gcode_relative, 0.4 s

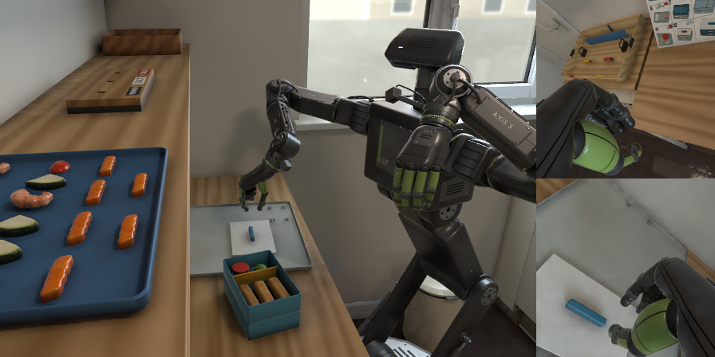R 432 -241 105, 0 0 -100, 95 -33 0, 14, tips 15 27 124, 15 67 125, 6 43 74, -10 40 66, -22 39 60. L 373 334 372, -1 0 -100, -90 -43 1, 18, tips 15 -30 125, 21 -63 125, 5 -63 125, -12 -63 122, -27 -66 109. Base. Camera 939 895 740, -40 -82 -40, -90 44 0

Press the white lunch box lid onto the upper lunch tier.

T1 G91 G1 X5.2 Y8.1 Z-19.4 A0.0 B0.0 C0.0 S13.2
T2 G91 G1 X-0.7 Y-0.3 Z0.3
